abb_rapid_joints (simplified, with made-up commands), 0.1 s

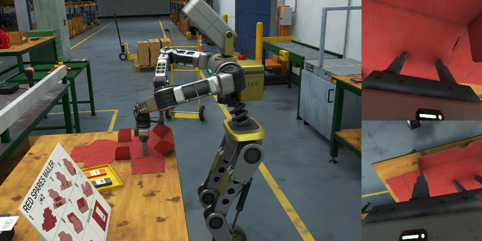R joints 97 39 -112 122 -95 72 -97, 346 -127 901, 0 0 -100, 2 100 0, 0. L joints 81 16 -108 85 82 -69 72, 438 37 815, 1 0 -100, 1 100 0, 75. Torso joints 424. Base. Camera 391 1756 1514, -7 -95 -31, -100 9 -3
T_ROB_R: MoveAbsJ [96.9,39.3,-112.3,121.7,-94.8,71.8,-96.8], v10, fine, tool0;
T_ROB_R: g_MoveTo 0.0;
T_ROB_L: MoveAbsJ [81.3,15.9,-108.2,85.3,82.4,-68.9,71.9], v10, fine, tool0;
T_ROB_L: g_MoveTo 75.4;
Set_torso [423.8];
Set_base [0.0,0.0,0.0];

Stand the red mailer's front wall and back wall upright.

T_ROB_R: MoveAbsJ [95.1,37.9,-112.5,115.6,-94.6,70.8,-101.5], v300, fine, tool0;
T_ROB_L: MoveAbsJ [80.1,15.6,-108.8,84.3,82.0,-67.8,71.0], v80, fine, tool0;
T_ROB_L: g_MoveTo 75.6;
Set_torso [422.0];
Set_base [-0.1,0.1,0.0];
